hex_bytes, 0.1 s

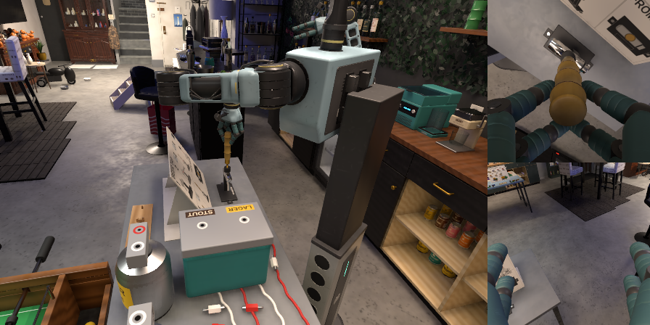R 251 98 1404, -90 35 25, 29 7 95, 112, tips 19 -66 131, 19 66 131, -19 66 131, -19 -66 131. L -33 473 1043, 0 100 0, -79 0 62, 20, tips 19 17 130, 19 -19 131, -19 -4 126, -19 6 127. Base. Camera 735, 2 49 87, 100 -4 0

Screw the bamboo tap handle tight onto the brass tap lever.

8008008008008008000008008008008008008008008008008008008008057E380C801801959F40800800800800800800800800800800800800800800800
